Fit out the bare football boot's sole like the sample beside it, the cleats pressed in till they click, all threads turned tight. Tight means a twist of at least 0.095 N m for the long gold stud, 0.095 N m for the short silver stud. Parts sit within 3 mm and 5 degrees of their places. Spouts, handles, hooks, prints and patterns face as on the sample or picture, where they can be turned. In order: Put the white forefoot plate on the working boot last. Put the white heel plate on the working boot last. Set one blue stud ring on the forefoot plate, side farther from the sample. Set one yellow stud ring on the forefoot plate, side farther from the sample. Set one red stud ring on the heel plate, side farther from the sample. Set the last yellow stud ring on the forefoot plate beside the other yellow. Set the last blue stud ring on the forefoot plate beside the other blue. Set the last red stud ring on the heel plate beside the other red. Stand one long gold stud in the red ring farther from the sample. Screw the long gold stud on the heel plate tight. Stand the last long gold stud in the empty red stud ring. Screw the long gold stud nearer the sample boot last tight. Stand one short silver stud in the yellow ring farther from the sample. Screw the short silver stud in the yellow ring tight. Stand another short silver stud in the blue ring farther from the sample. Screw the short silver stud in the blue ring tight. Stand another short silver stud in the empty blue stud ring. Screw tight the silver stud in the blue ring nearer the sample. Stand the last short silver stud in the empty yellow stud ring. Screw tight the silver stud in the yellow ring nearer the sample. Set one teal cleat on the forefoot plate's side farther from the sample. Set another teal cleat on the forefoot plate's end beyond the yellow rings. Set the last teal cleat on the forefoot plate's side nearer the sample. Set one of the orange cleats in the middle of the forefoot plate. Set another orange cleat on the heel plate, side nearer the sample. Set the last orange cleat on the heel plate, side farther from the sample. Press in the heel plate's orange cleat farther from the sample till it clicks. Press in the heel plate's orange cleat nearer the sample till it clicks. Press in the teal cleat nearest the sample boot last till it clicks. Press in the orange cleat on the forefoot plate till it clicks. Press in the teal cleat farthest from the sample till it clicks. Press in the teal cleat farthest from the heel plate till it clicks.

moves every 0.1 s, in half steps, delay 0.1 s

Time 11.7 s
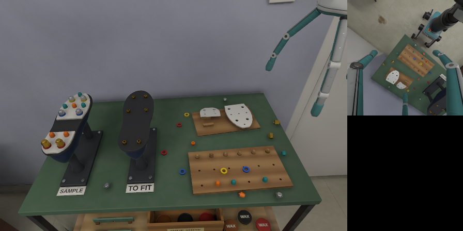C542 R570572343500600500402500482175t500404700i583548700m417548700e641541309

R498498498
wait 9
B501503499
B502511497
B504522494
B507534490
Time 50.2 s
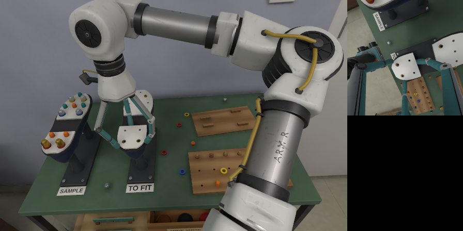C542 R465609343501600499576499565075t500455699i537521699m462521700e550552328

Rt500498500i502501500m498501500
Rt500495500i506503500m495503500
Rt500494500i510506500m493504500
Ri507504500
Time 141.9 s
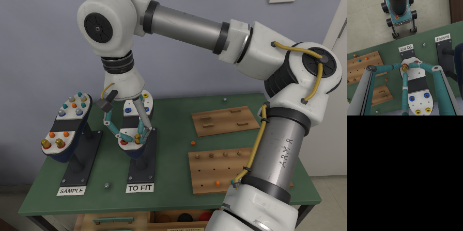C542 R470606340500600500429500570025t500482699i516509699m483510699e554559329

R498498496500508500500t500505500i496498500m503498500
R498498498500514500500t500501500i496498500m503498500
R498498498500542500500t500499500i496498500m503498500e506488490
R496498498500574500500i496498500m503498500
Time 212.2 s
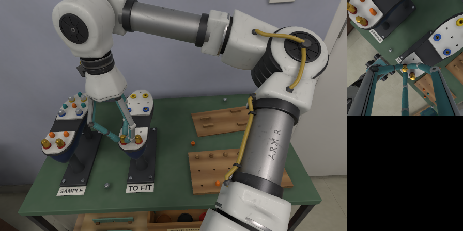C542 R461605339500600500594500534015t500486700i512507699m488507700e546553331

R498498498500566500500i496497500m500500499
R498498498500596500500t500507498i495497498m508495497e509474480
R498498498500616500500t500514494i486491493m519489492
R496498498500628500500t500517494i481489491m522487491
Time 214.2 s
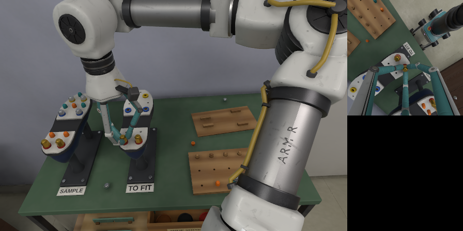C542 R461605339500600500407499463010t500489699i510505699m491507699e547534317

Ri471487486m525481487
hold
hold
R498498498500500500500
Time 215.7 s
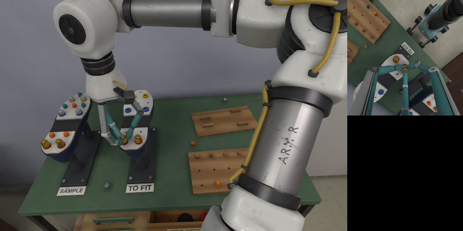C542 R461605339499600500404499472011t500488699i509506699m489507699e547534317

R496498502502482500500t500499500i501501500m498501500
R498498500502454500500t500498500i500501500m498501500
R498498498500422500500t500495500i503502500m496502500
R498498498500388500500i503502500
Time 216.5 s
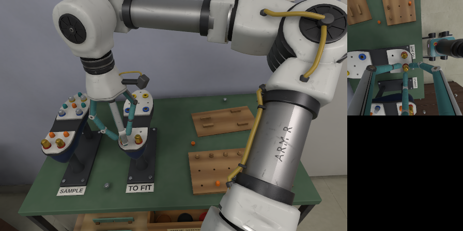C542 R461605340500600500450500413024t500482699i516509700m484510700e547541322

R498498498500350500500
R498498496502350500500
R498498498502350500500e497546528
R498500498502350500500
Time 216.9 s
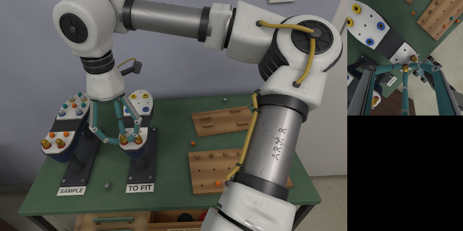C542 R461605339500600500530500404024t500482699i516509700m484510700e547548328

R498498498500350498500
R498498498500350500500e497526516
R498498498500350500500e500514508
R498498498500350500500e504508502
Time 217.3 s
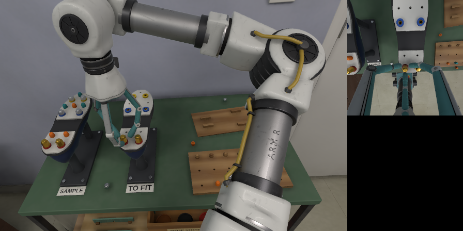C542 R461605340500600500590500457024t500482699i516509700m484510700e546554332

R498496496502350500500e504504500
R498498498500350500500e502506502
R498498498500350500500e504504500
R498498498500348500500e502510504
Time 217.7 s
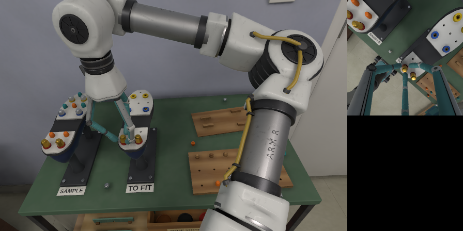C542 R461605340500600500593500537024t500482699i516509700m484510700e546554332

R498500498500348500500e504508502
R498498498500348500500e502510504
R498498496500350500500e504500498
R498498498500350500500e502506502
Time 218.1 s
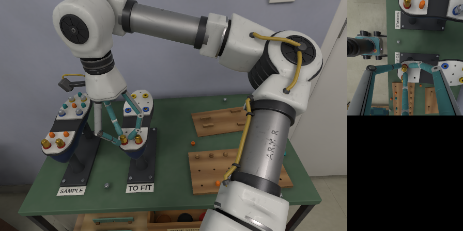C542 R461605340500600500535500594024t500482699i516509700m484510700e546555332

R498498498500352500500e506498496
R498498498500360500500e502506502
R498498498500376500500
R498496498500416500500
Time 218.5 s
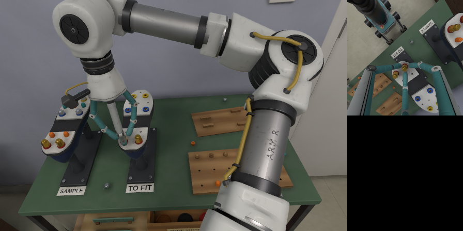C542 R461605340500600500457500590024t500482699i516509700m484510700e546555332

R498498498500454500500
hold
hold
hold
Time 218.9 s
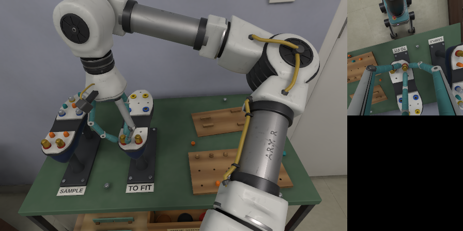C542 R461605340500600500427500568024t500482699i516509700m484510700e546557333

Ri499499500m501499500
R498498498500504500500t500504500i495497500m504497500
R496498496500506500500
R496498496500508500500t500504501i495497500m505497500
R496498496502514500500t500504501i495497500m505497500
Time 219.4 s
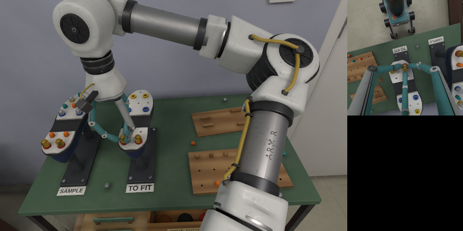C542 R461605339500600500428500569017t500485699i512507700m487507700e546557333

R498498498502540500500t500499500i499499500m505497500e508488490
R498498498500574500500t500506497i493496497m506497497
R498500498500608500500t500514494i483490492m516491492
R498500498500630500500t500522491i473485486m525486487e511470478
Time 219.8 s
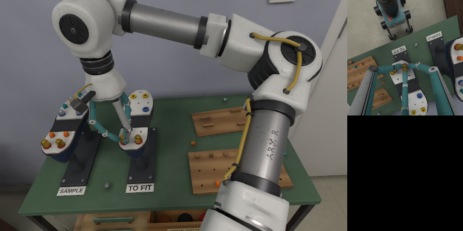C542 R460605339500600500441500581013t500486700i511506700m490506700e546555332

R496498498500642500500t500522492i472484486m527484487
R496496498500648500500e511458470
R496496498500650500500m526484487
R496498498500650500500i474484487m527484486e505456468
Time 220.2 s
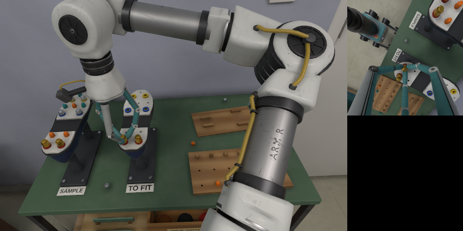C542 R461605339500600500511500599010t500488698i509506699m490505699e547549328

R496498498500650500500
R496498498500650500500e507458466
R496498498500650500500
R496498498502650500500
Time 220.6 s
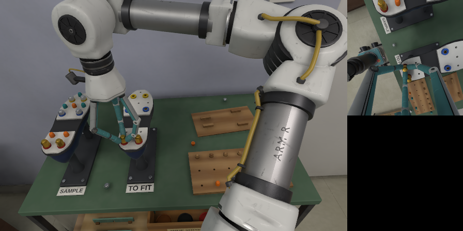C542 R461605339500600500580500560010t500488698i509506699m490506699e547542323

R496498498502650500500
R496498500502650500500e503478480
R496498500500650500500e502490490
R496498500500650500500e504498496
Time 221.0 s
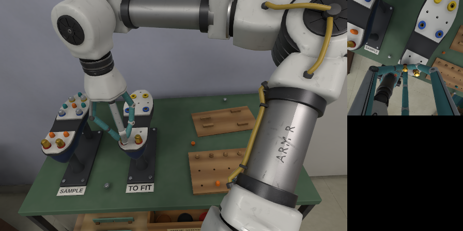C542 R461605339500600500598500482010t500489698i509506699m491506699e547535318

R496498500500650500500e506506502
R496498500500650500500e506504500
R496498500500650500500e506506502
R496498500500650500500e506506502
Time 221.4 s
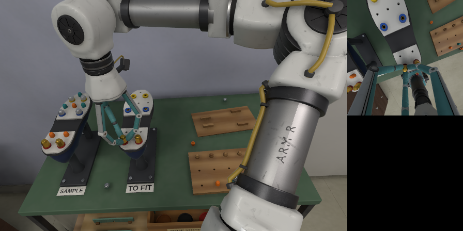C542 R461606339500600500553500415010t500489698i509507699m491506699e546535318

R496498500502650500500e502502500
R496498500502650500500e506508504
R496498500502650500500e506504500
R496498500500648500500e506508504
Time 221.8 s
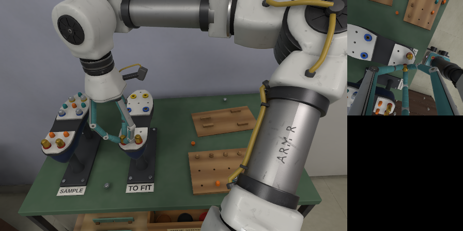C542 R461606339500600500474500403010t500489698i510506699m491506699e547534318

R498498500500640500500
R498498500500626500500
R498498500500588500500
R498498500500550500500
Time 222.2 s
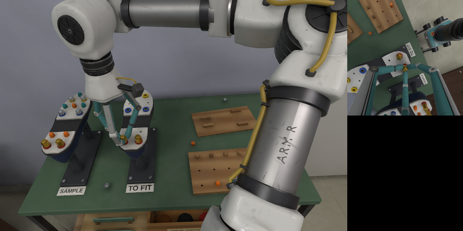C542 R460606339500600500414500449010t500488698i510506699m491506699e546534317

hold
hold
hold
hold
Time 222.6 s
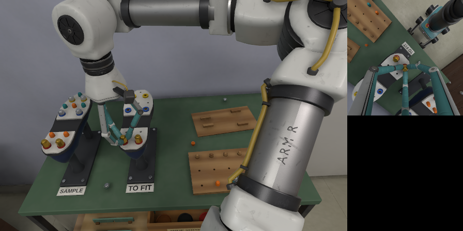C542 R460606339500600500405500469010t500488698i510506699m491506699e546532316

R498498500500496500500t500510497i486491494m514491494
R498498500500492500500t500499500i500500501m500500501
R498498500500490500500i501500500m499500500
R498498500500484500500t500499500i501501500m499501500
R498498498502458500500t500499499i501501499m498501499
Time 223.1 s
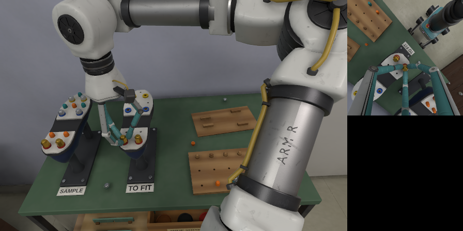C542 R460605339500600500406500467014t500486699i512507700m490507700e546532316

R498498498502426500500t500498500i501501500
R498498498502392500500t500497500i503501500m497502500
R498498498500370498500t500498500i502501500m498501500e505544534
R498498498500356498500i503501499m497501500
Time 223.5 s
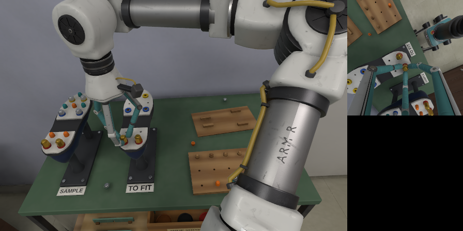C542 R460605339499600500421500439018t500484699i513509700m488508699e547536318

R498498498500352498500t500499500e503546534
R498498498500350500500t500499501i501500500
R498498498500350500500t500499501
R498500498500350500500e501546530
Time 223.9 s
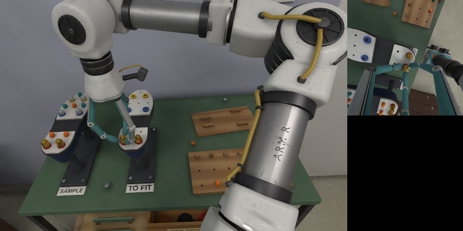C542 R460605339500600500489500401023t500482699i516509699m485509699e547543324

R498500498500350500500m499500500
R496498496500350500500
R498498496500350500500
R498498498502350500500e497546526
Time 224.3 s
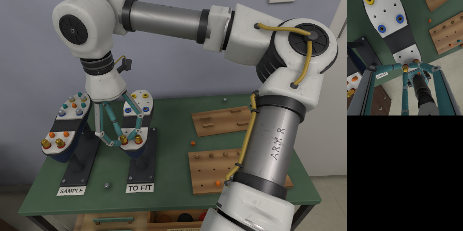C542 R460605339500600500565500424024t500482699i516509699m484509699e547550329

R498498498502350500500e499530516
R498498498502348500500e502518508
R498498496500348500500e500512506
R498498498500350498500e502502500
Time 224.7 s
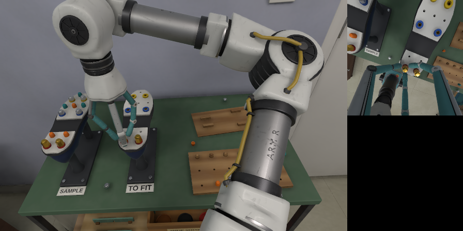C542 R460606339500600500600500496024t500482699i516509699m484509699e546555332

R498498498500350500500e502506502
R498498498500350500500e504500498
R498498498500350500500e502510504
R498498498500350500500e504504500
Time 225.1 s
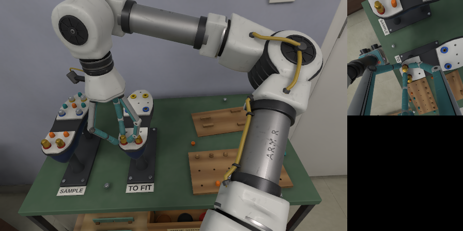C542 R460606339500600500570500571024t500482699i516509699m484509699e546555332

R498498498500350500500e502510504
R498498498500348500500e504500498
R498498498500350500500e502506502
R498498498500358500500
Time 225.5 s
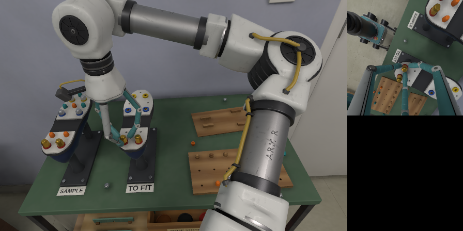C542 R460606339500600500495500600024t500482699i516509699m484509699e546555332

R498498498500374500500
R498498498500412500500
hold
hold
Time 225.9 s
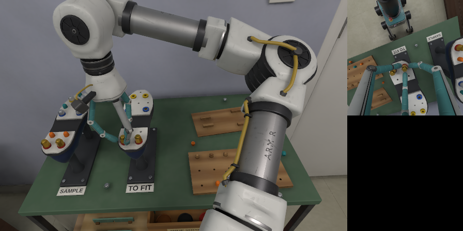C542 R460606339500600500431500573024t500482699i516509699m484509699e545558334

R498498498
R498500498500498500500
hold
R498498498
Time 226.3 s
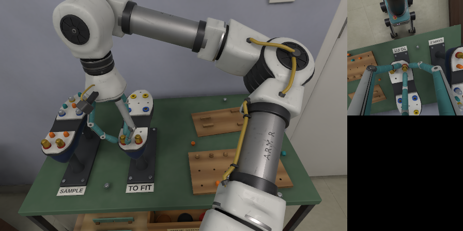C542 R460606339500600500426500567024t500482699i516509699m484509699e545559334

hold
R498498498500502500500t500505500i496498500m503498500
R498498498500504500500
R498498498500508500500t500505500i496497500m503498500
R496498498500508500500t500499500i496497500m504498500e506494494
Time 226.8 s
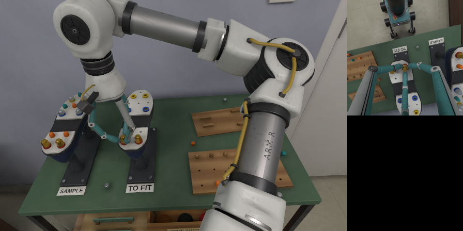C542 R460606339500600500426500567018t500486700i513508699m486508699e545559334

R496498498500526498500t500499500i496498500e504488492
R496498498500556498500i499500500m504498501
R498498498500592498500t500502499i498499499m501500500
R498498498502620500500t500510497i488493495m511494495e515472482
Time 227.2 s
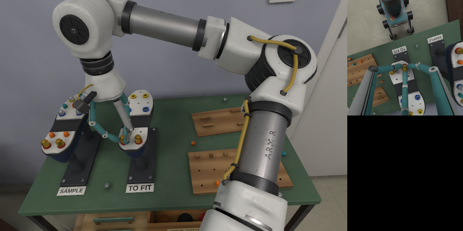C542 R460605339500600500435500576014t500485700i511506700m489506700e545557333

R498498498502638500500t500516494i480489491m519489491
R498498498502646500500i480489491e517462473
R498498498500650500500t500517494i478488490m521488491
R498496498500650500500t500518493i476486488m524486488e513460470
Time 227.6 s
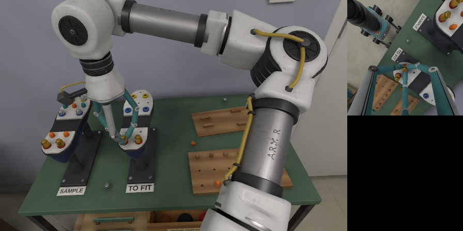C542 R460606339500600500499500600011t500487699i509505699m490506699e546552330

R498498498500650500500t500520492i473485487m526485487
R496496498500650500500e507460470
R496496498500650500500
R496496498502650500500m526484487e507458466
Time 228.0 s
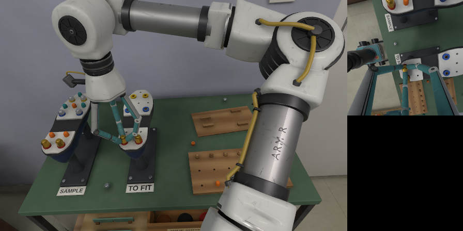C542 R461606339500600500572500569010t500488698i509505699m490506699e547545326

R496498498502650500500
R496496498502650500500e501456464
R496498498500650500500
R496496498500650500500e503478480
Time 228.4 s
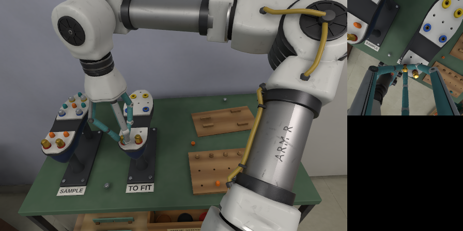C542 R461606339500600500600500494010t500488698i509506699m490506699e547538320

R496496498500650500500e504498496
R496496498500650500500e506502498
R496498500502650500500e506506502
R496498500502650500500e506506502
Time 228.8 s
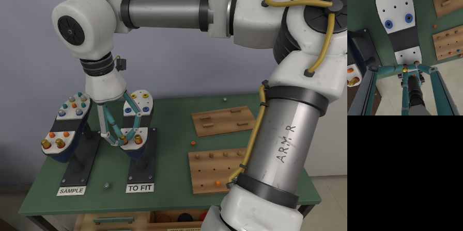C542 R461606339500600499563499423010t500488698i509506699m490507699e546535318

R496498500502650500500e504506502
R496498500500650500500e506508504
R496498500500650500500e504504500
R496498500500650500500e504506502
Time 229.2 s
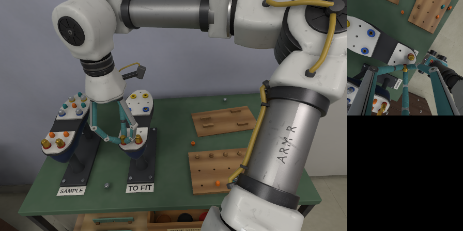C542 R461606339500600500486500401010t500488698i509506699m491507699e547534318

R496498500500644500500e504504500
R496496500500636500500e506508504
R496496500500608500500t500519493i472485486
R496496500502568500500
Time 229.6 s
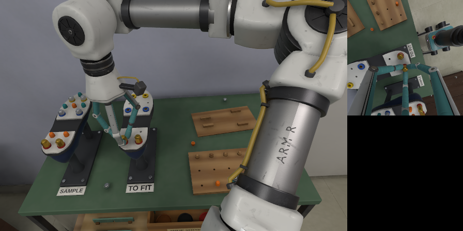C542 R461606339500600499419500441010t500488698i510505699m491506699e547534317

hold
hold
hold
R498498500500500500500i471486486m525485488
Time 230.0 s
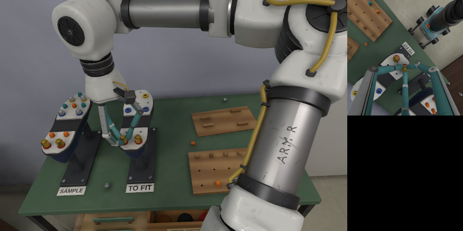C542 R460606339500600500406500467010t500488698i509505699m491506699e547534317

R498498498
hold
hold
hold
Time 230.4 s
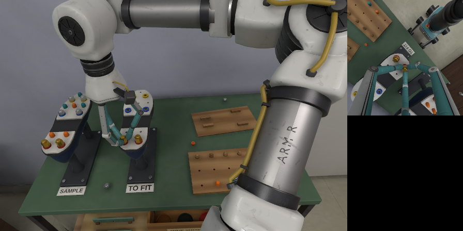C542 R460606339500600500405500468010t500488698i509505699m491506699e547534317

R498498498500500500500
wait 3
Rt500518493i472486486m524485488
R496498500500496500500t500509497i486493494m512493495
R496496500500494498500t500499500i500500501m500500501
R496496502500490498500i501501500m499501500
